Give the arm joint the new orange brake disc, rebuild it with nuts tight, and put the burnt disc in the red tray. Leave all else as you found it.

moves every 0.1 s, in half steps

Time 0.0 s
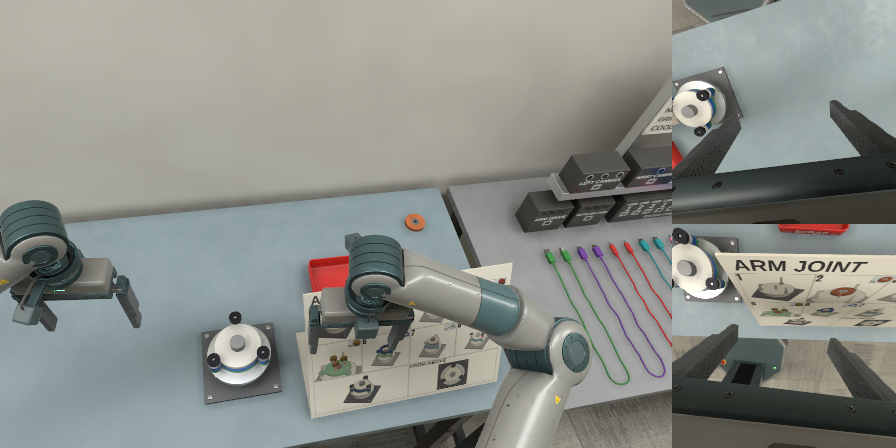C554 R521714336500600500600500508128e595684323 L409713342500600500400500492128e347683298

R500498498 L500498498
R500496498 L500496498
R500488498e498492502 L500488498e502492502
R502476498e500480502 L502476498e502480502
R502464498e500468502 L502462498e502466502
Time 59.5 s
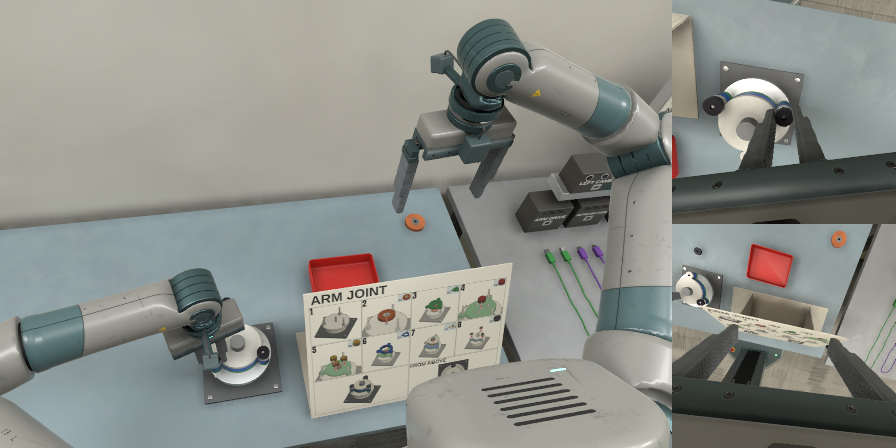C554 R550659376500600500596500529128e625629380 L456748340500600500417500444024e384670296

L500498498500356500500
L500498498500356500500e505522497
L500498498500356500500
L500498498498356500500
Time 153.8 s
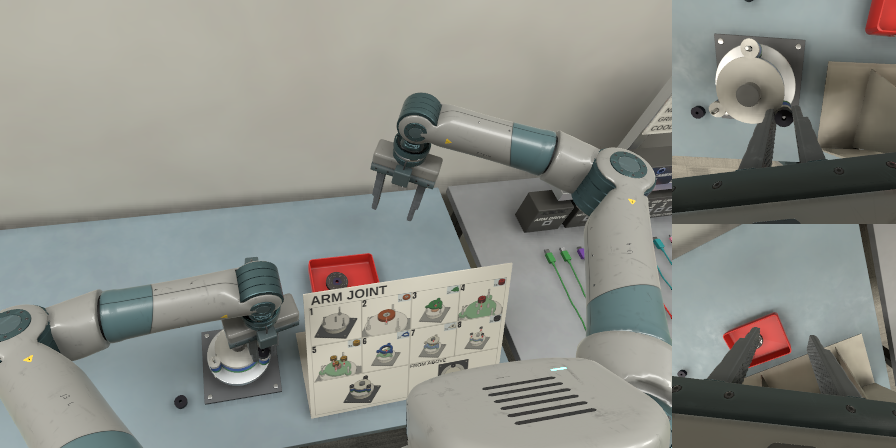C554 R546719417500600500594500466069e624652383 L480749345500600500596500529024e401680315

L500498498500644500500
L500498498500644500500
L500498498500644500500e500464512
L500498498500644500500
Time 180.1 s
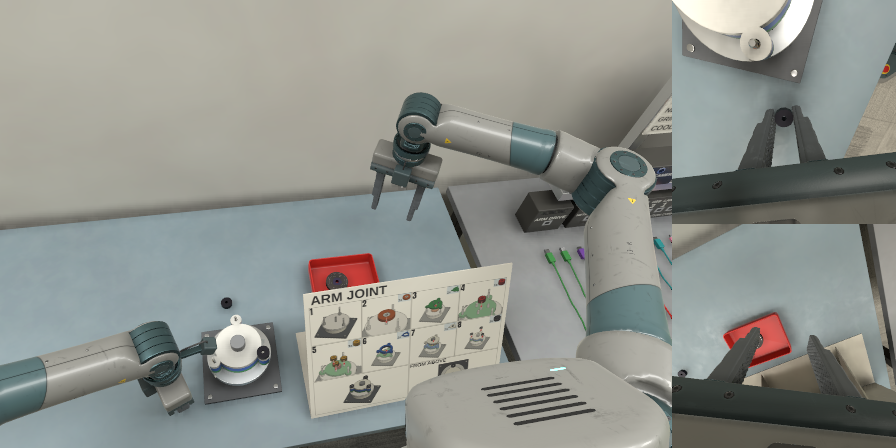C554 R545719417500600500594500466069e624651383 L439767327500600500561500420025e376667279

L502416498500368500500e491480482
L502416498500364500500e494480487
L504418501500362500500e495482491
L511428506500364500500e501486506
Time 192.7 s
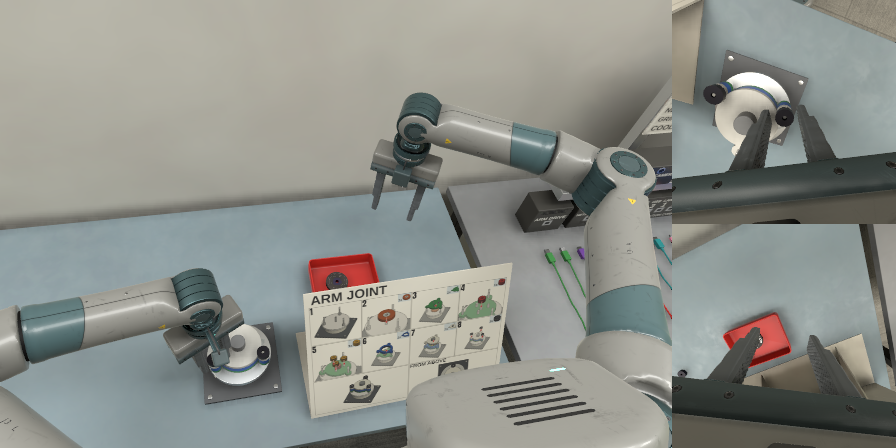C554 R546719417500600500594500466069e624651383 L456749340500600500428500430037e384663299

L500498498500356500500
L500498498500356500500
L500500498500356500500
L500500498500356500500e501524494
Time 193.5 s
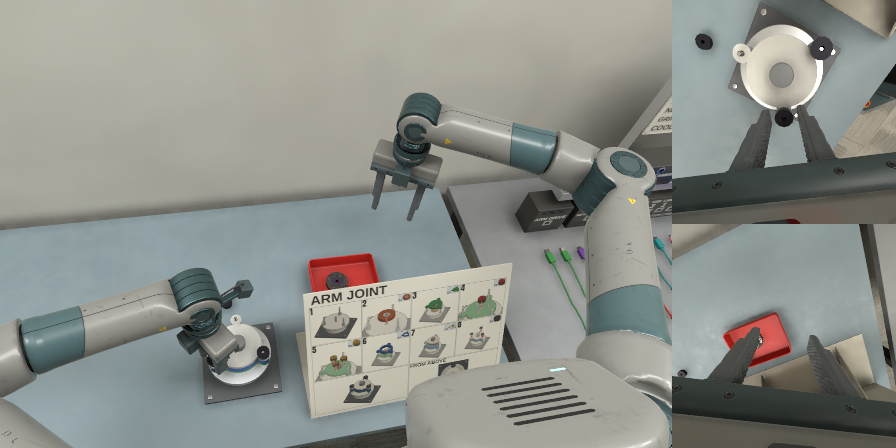C554 R546719417500600500594500466069e624651383 L456749340500600500579499439037e384671296

L500498498500356502500e503522496
L502498498500356502500
L502498498500356502500
L502500498500356500500e503522494
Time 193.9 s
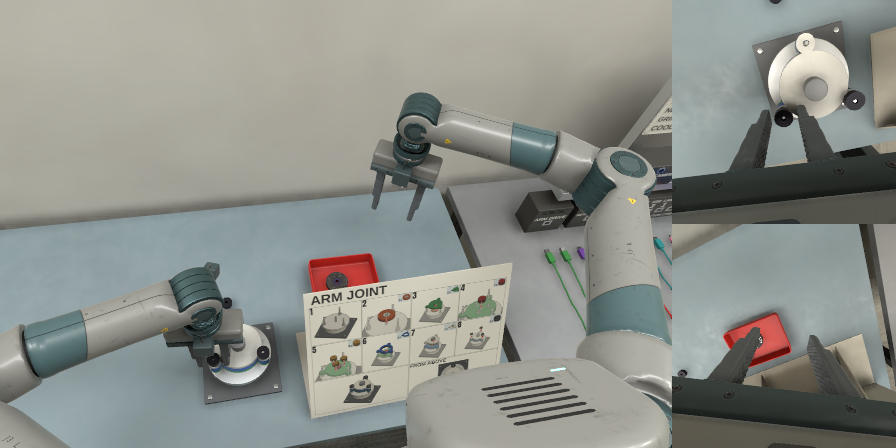C554 R546719417500600500594500466069e624651383 L456749340500600500600500509037e385675295

L500500498502356500500
L500498498502356500500
L501498496500356500500
L500498498500356500500e507524497
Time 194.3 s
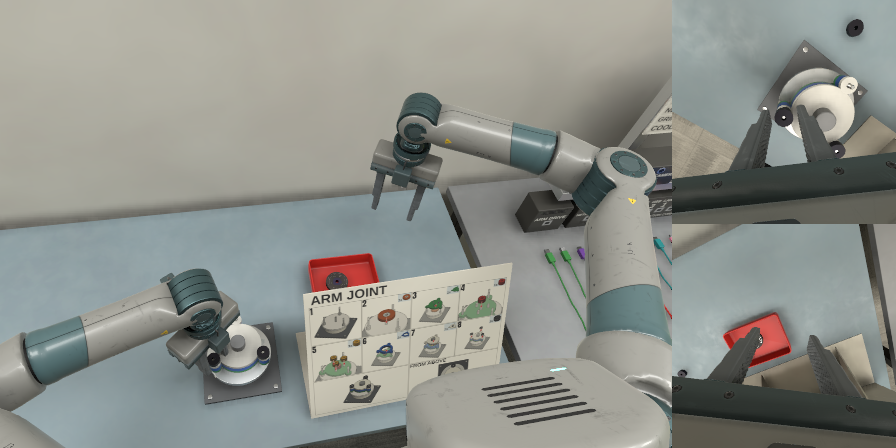C554 R546719417500600500594500466069e624651383 L456749340501600500549500587037e385679293

L500498498500356500500
L500498498500386502500
L500498498500432500500
L502498498500472500500
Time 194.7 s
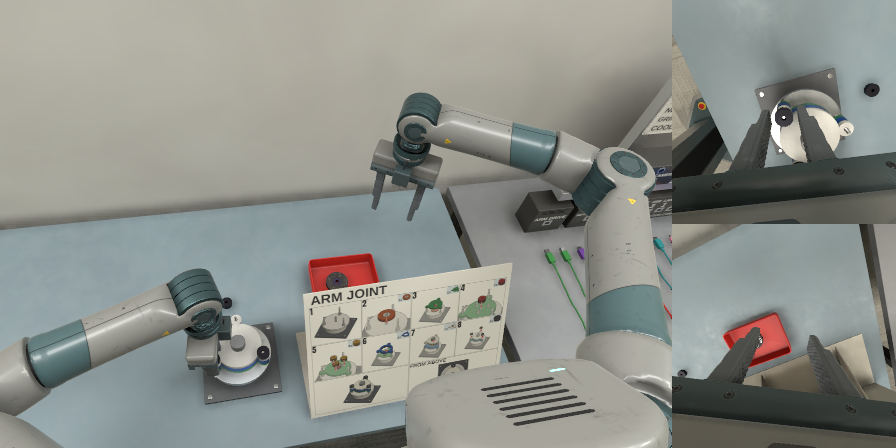C554 R546719417500600500594500466069e624651383 L456749340500600500493500600037e386683293

hold
hold
hold
L500500498500548500463
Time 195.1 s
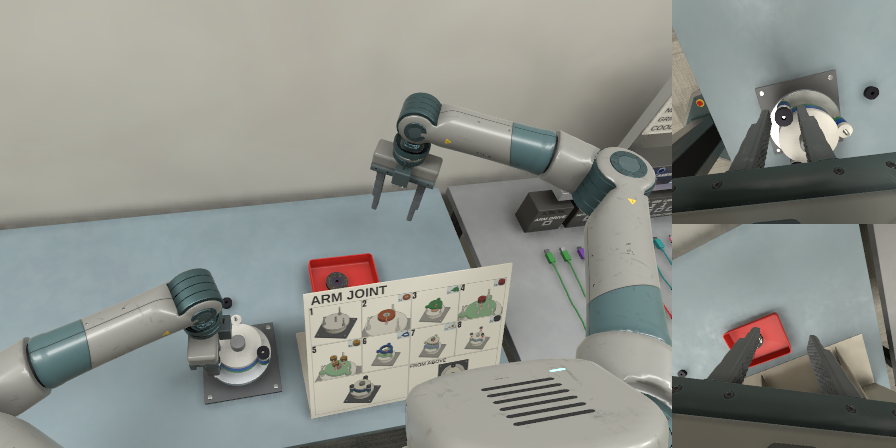C554 R546719417500600500594500466069e624651383 L456749340500600500491500600037e386683293

L500500498500596500500e500480510
L500498498500630500500
L500498498500640500500
L500498498500644500500e498472512
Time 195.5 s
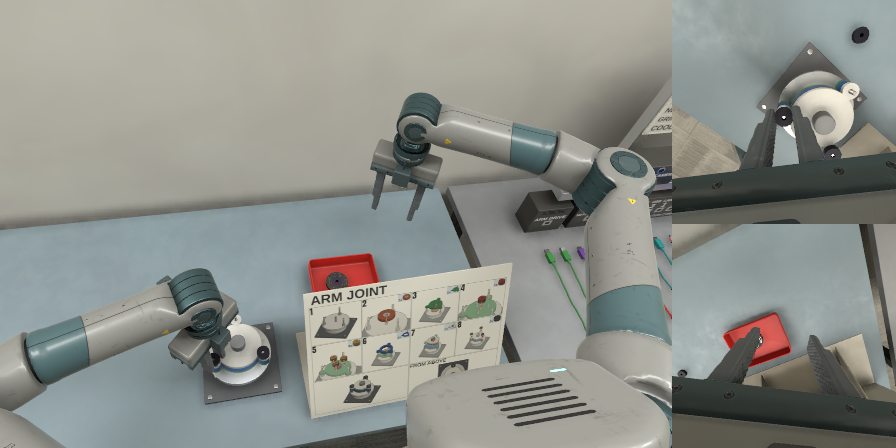C554 R546719417500600500594500466069e624651383 L456749340500600500560500580023e385680294

L500498498500644500500
L500498498500644500500
L500498500500644500500
L500498500500644500500e498474510
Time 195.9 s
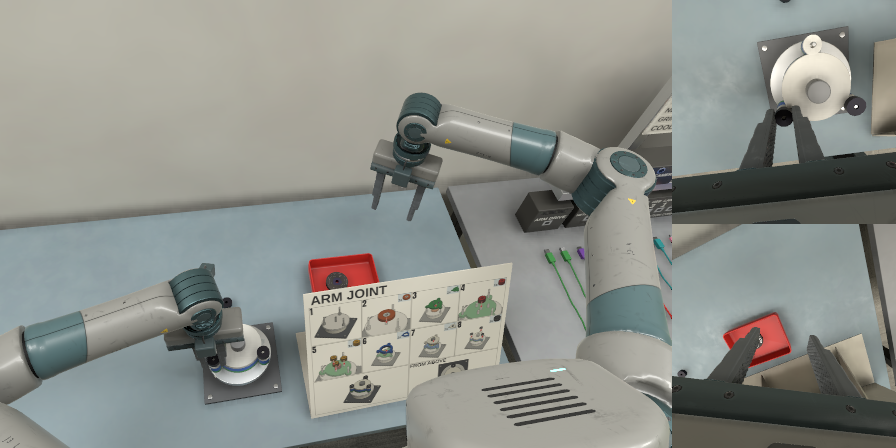C554 R546719417500600500594500466069e624651383 L456749340500600500598500518023e385675295

L500498500500644500500
L502498500500644500500
L502498498500644500500e498476510
L502498498500644500500
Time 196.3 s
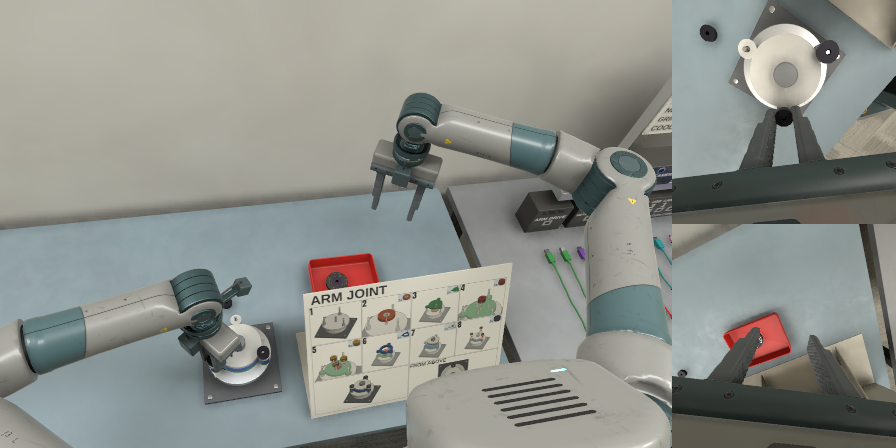C554 R546719417500600500594500466069e624651383 L456749340500600500571500430023e385671296

L502498498500644500500
L502498498500644500500e500474510
L502498498500644500500
L502498498500644500500
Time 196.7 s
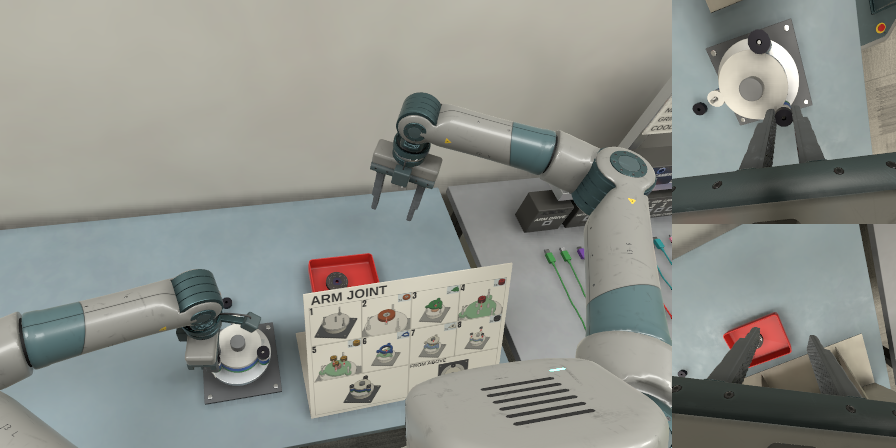C554 R545719417500600500594500466069e624651383 L456749340500600500493500400023e384667298

L502498498500644500500
L502498498500646500500e502476511
L502498498500646500500
L502498498500644500500
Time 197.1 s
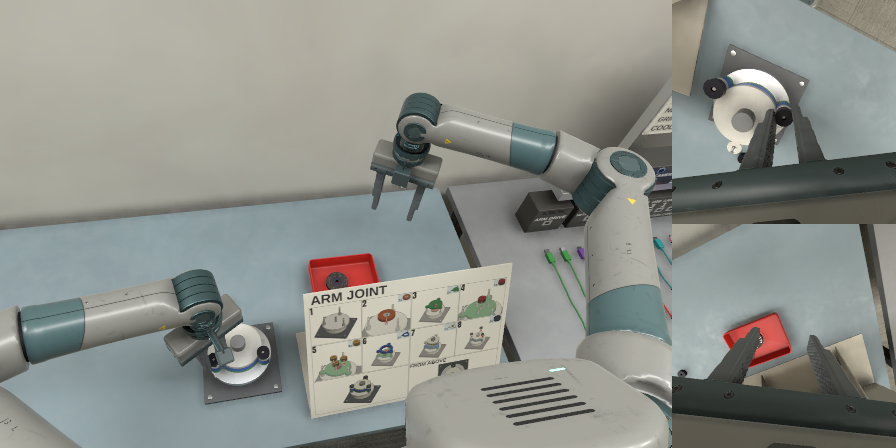C554 R546719417500600500594500466069e624651383 L456749340500600500427500432023e384663299

L502498498500644500500e504478511
L502498498500644500500
L502498498500644500500
L500498498500642500500e504472511
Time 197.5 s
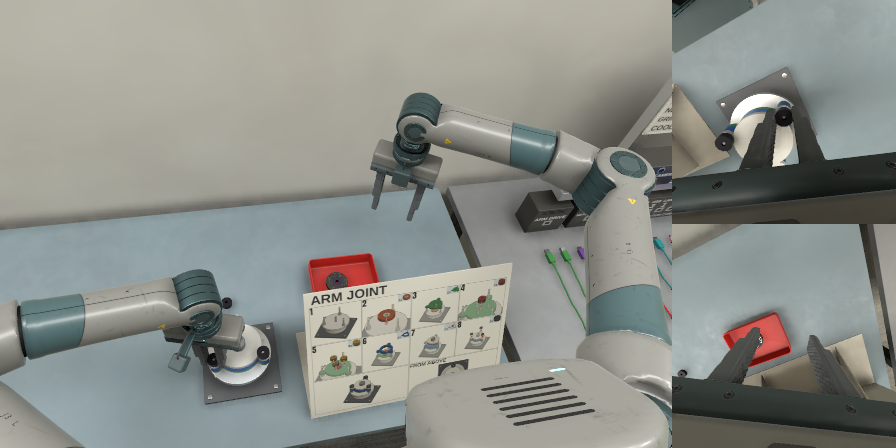C554 R546719417500600500594500466069e624651383 L456749340500600500402500521023e385659300

L500498498500606500500
L500498498500556500515
L500498498500484500514
L500498498500420500500
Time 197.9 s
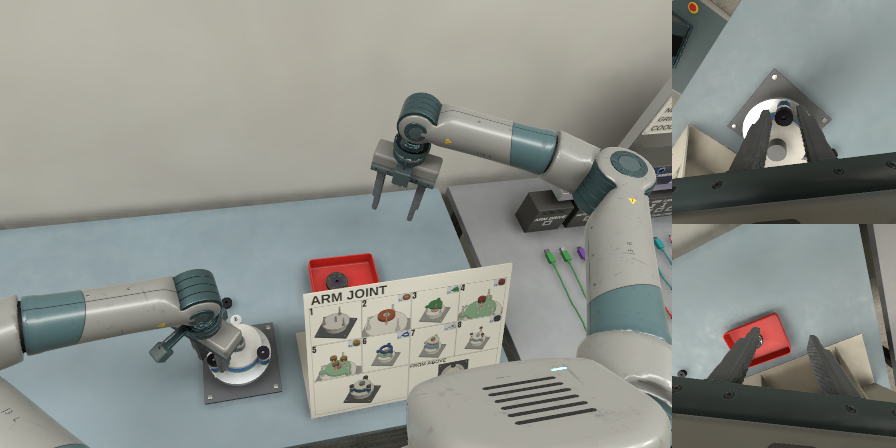C554 R546719417500600500594500466069e624651383 L456749340500600500410500545037e385657301

L500500498500378500500
L500500498500362500500
L500498498500358500500e501522496
L500498498500356500500
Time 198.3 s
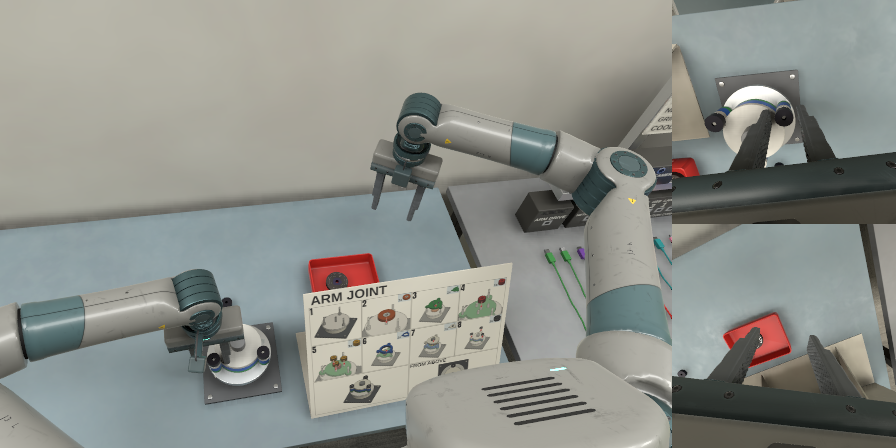C554 R546719417500600500594500466069e624651383 L456749340500600500406500466037e385661300

L500498498500356500500
L502498498500356500500e501522496
L500498498500356500500
L500500498500356500500
